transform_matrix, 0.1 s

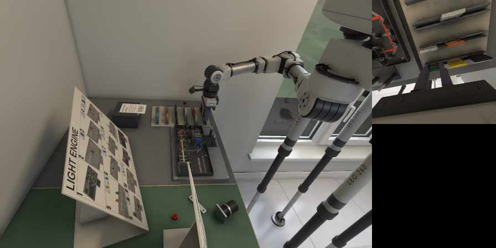R 518 -300 847, 0 -1 -100, -1 -100 1, 25. Base. Camera 751 476 1389, -14 -79 -60, -99 10 10
matrix: 1.000 -0.009 -0.003 0.518 -0.009 -1.000 -0.007 -0.300 -0.003 0.007 -1.000 0.847; gripper: 0.025
base: 0.000 0.000 0.000

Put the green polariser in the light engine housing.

matrix: 1.000 -0.009 -0.003 0.518 -0.009 -1.000 -0.007 -0.300 -0.003 0.007 -1.000 0.853; gripper: 0.000
